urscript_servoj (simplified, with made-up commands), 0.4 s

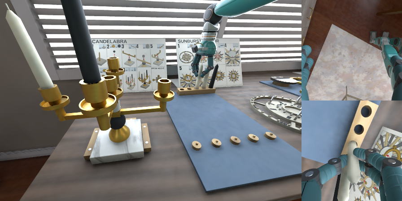R joints 75 82 -77 63 102 -75 -1, 498 -560 114, 0 0 -100, 100 -3 0, 6, tips 0 -13 145, 12 10 146, -12 11 146. L joints 88 137 -54 120 -55 102 -77, 221 468 396, 0 0 -100, 0 -100 0, 126, tips 0 75 145, 12 -74 147, -12 -74 147. Torso joints 464. Base. Head -34 30. Camera 182 -51 276, 72 -48 -50, -56 -83 0
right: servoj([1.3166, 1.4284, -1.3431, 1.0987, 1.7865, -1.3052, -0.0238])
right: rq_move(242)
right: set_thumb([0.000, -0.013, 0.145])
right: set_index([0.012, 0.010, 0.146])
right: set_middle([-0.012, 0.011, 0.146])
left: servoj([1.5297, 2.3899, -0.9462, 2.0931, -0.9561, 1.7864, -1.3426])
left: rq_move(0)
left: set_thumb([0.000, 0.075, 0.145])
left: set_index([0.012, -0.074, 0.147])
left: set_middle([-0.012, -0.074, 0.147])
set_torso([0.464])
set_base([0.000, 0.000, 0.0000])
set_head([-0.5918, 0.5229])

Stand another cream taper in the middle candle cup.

right: servoj([1.3719, 1.4751, -1.3121, 1.1742, 1.7733, -1.3881, -0.0406])
right: rq_move(255)
right: set_thumb([0.000, 0.001, 0.138])
right: set_index([0.012, -0.002, 0.141])
right: set_middle([-0.012, -0.001, 0.141])
left: servoj([1.5299, 2.3907, -0.9472, 2.0931, -0.9563, 1.7860, -1.3435])
